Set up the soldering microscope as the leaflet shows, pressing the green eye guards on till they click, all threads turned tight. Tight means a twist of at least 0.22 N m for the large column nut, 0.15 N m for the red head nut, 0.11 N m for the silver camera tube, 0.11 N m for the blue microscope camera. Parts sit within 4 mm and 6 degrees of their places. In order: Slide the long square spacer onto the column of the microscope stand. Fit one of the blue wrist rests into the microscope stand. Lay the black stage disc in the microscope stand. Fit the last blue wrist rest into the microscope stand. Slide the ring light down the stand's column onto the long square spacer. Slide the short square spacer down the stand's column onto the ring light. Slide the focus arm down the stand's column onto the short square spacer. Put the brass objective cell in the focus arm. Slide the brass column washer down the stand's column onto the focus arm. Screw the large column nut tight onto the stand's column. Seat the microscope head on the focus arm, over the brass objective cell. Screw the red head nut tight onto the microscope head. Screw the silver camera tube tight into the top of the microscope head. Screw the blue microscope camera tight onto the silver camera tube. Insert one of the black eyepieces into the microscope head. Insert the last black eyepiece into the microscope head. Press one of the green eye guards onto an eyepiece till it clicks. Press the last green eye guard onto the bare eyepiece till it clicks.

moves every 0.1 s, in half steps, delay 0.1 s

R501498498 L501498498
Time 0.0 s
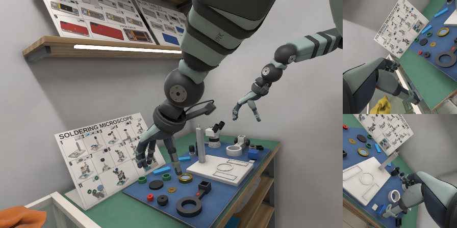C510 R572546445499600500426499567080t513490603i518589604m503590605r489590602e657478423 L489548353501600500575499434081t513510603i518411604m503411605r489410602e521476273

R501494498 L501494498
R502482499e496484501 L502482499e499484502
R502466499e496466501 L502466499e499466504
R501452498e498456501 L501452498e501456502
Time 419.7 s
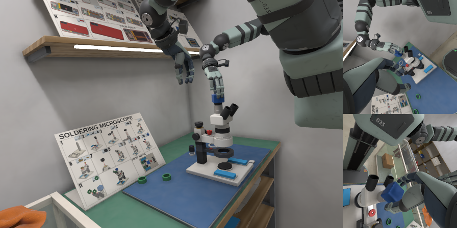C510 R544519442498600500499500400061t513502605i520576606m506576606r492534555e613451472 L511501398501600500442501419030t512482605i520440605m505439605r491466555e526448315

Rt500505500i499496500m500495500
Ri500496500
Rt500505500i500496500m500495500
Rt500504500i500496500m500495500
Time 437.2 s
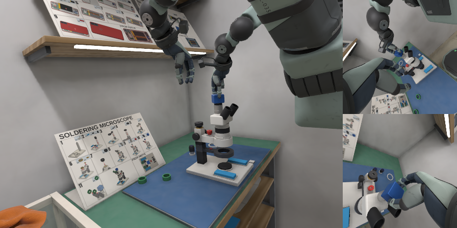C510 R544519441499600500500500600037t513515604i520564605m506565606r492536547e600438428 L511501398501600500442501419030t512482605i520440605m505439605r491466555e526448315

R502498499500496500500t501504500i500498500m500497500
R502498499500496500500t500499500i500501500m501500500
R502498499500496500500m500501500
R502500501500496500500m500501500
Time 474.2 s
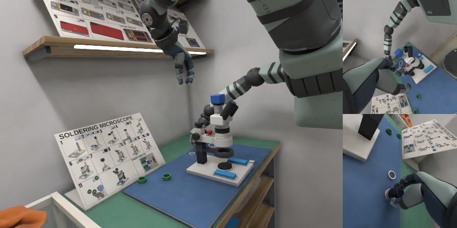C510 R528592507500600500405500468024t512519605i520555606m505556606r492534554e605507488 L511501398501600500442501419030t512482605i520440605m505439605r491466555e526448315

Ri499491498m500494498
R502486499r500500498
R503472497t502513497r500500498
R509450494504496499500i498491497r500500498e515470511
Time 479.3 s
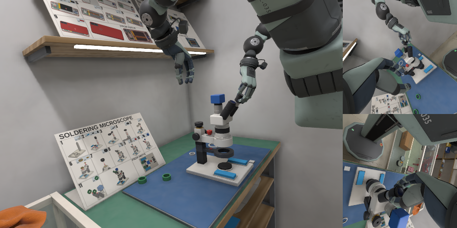C510 R564524435458582538497541409023t513519605i521554606m505555605r492536547e637445472 L511501398501600500442501419030t512482605i520440605m505439605r491466555e526448315

R499508502
R499506502
R497506503
R497506503
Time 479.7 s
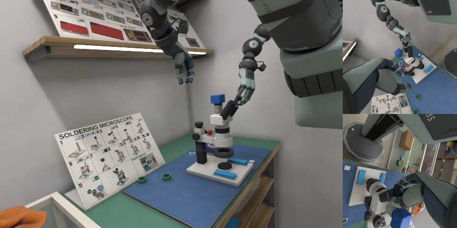C510 R563526436458582538497541409023t513519605i521554606m505555605r492536547e635446473 L511501398501600500442501419030t512482605i520440605m505439605r491466555e526448315

R499506502
R499508502
R499508502
R499504502
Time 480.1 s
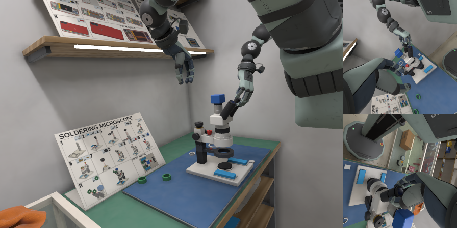C510 R562527436458582538497541409023t513519605i521554606m505555605r492536547e634446473 L511501398501600500442501419030t512482605i520440605m505439605r491466555e526448315

hold
hold
Rt502514496i498491497m500495498
Rt501505499i499497499m500498499
Rt500499500i500501500m500501500
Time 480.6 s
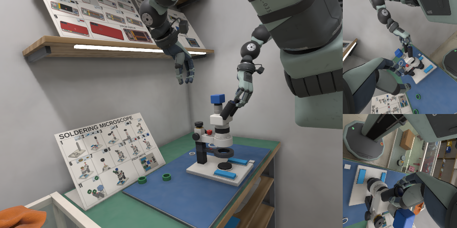C510 R562528437458582538497541409023t513519604i520555606m505556605r492536547e633446473 L511501398501600500442501419030t512482605i520440605m505439605r491466555e526448315

hold
Rt500499500i500501500m500501500
Rm500501500
Rt500497500i500503500m500503500
Rt500494500i500507499m500506500r500499502
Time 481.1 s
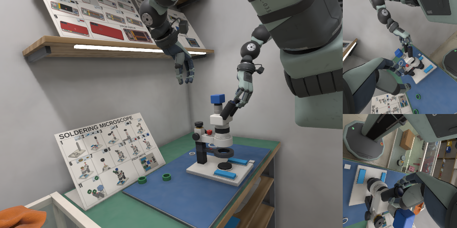C510 R562528437458582538497541409028t513517605i521557606m505558605r492536547e633446473 L511501398501600500442501419030t512482605i520440605m505439605r491466555e526448315

Ri499509499m500506500r500499504
Rt500498500i499506499r500498505
Rt500501500m500502500r500499505
Rm500501500r500500504
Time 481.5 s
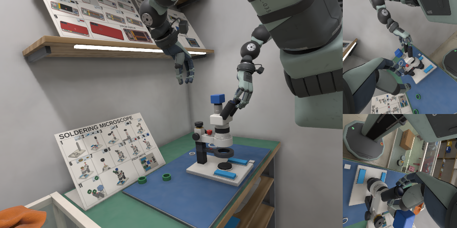C510 R562528437458582538497541409039t513513605i520565605m505564605r492534552e633446473 L511501398501600500442501419030t512482605i520440605m505439605r491466555e526448315

hold
Ri500499500
Rr500500501
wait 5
R511486493 L495502512500494500500t500503500i500496500m500497500
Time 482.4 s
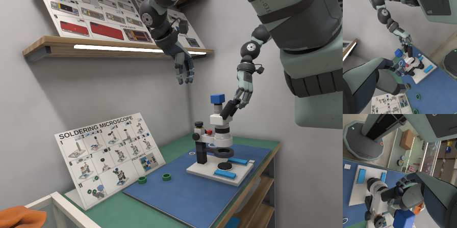C510 R562527436458582538497541409038t513514605i520564605m505564605r492534555e633446473 L510501399501600500442501419030t512482605i520440605m505439605r491466555e526448315

R517472487499502498500 L486510524500488500500t500507500i500493500m500493500
R525454485499506496500 L480540534500482500500t500509500i500492500m500492500
R530444488495510495500 L475572540500476500500i500494500
R531446508490518492500 L476590541500472500500
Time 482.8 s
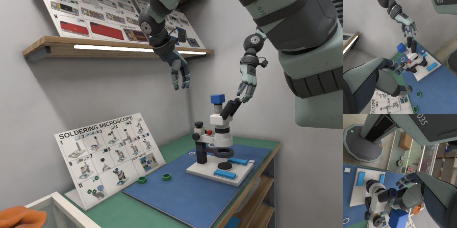C510 R566519434462584538495540408038t513514605i520564605m505564605r492534555e641444471 L506510405502600500453501412046t512490605i520432605m505431605r491466555e521450320

R526456535487526489500e539522523 L476592541501470502500
R520468553484530486500e527534534 L476594541501470502500
R516478562482530486500e524532529 L474592542501472502500
R513484565482530488500e526526520 L475592540500472500500
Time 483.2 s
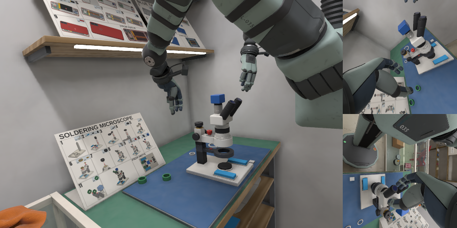C510 R571511446479592533476528407038t513514605i520564605m505564605r492534555e648449477 L499533415501600499475500403048t512491605i520430605m505431605r491466555e514455329

R512484563483530490500e522522515 L475592540500470500500
R512486561483530492500 L475592538501470502500
R510486563483530492500 L477592537502472501500
R511486565482530492500 L475592540502472501500
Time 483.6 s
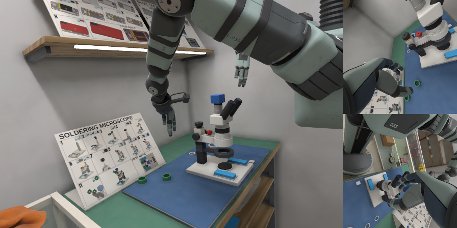C510 R574508460493597524457518412038t513514605i520564605m505564605r492534555e654454480 L494553424501600499497499400048t512491605i520430605m505431605r491466555e506463341

R511486565482528494500 L475594540500472500500
R515484564481528497500 L475594538500472500500
R518482561481530497500 L476594535501470502500e480568559
R521478559481530497500 L478594535501470502500
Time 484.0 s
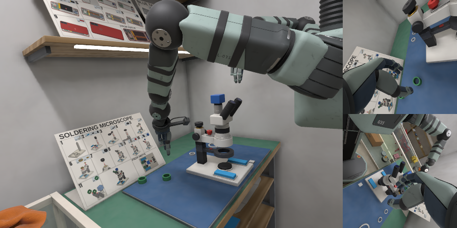C510 R577505474499600510439507421038t513514605i520564605m505564605r492534555e658458481 L488574432501600499519499402048t512491605i520430605m505431605r491466555e502476355

R524474554483528498500 L481592530501472502500
R526474543485522500500 L487580520502480501500
R525478531489514499500 L494562510502486499500
R514486515496508499500 L498534501500492500500
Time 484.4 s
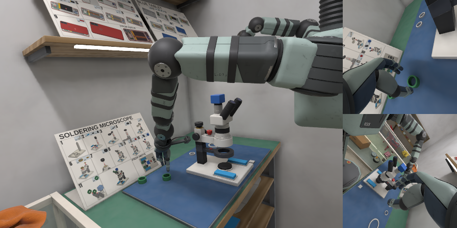C510 R582500483500600499428500430038t513514605i520564605m505564605r492534555e662460481 L485590436501600499533499405048t512491605i520430605m505431605r491466555e500489364

L499510498
R501498496
hold
hold
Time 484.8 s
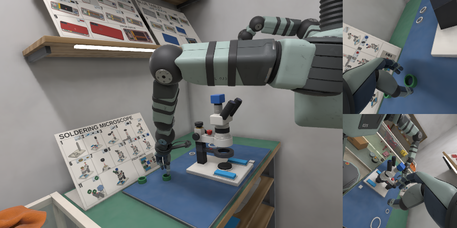C510 R582500483501600500428500431038t513514605i520564605m505564605r492534555e662460481 L485591436500600499533499406048t512491605i520430605m505431605r491466555e501490365

hold
hold
R499500496 L500496500
hold
hold
R501498498
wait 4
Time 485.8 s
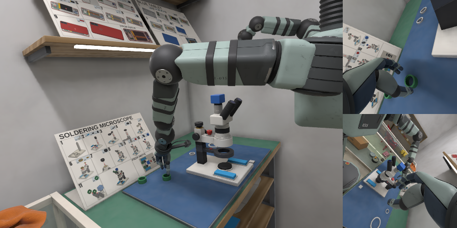C510 R582500483501600500428500431038t513514605i520564605m505564605r492534555e662460481 L485590436500600499533499406048t512491605i520430605m505431605r491466555e501490365

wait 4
L501516496
L500532494
L500534494
L499526496502500499500
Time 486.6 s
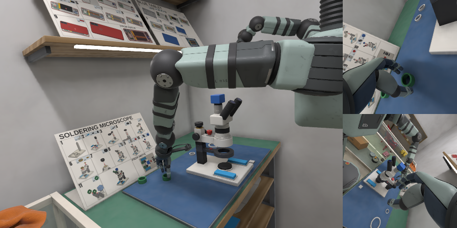C510 R582500483501600500428500431038t513514605i520564605m505564605r492534555e662460481 L485596436501600499533499406048t512491605i520430605m505431605r491466555e500494366

L501514498
L501504498
hold
hold
Lt501497500i500502500m500502500
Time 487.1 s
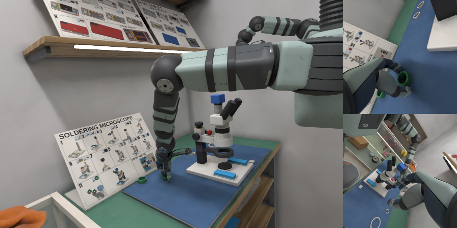C510 R582500483501600500428500431038t513514605i520564605m505564605r492534555e662460481 L485598436501600500533499406047t512491605i520431605m505431605r491466555e500495367

Lt501494500i500505500m500505500
Li500505500
Lt500495500i500505500m500505500
Lt500496500i500505500m500505500
Lt500496500i500505500m500505500
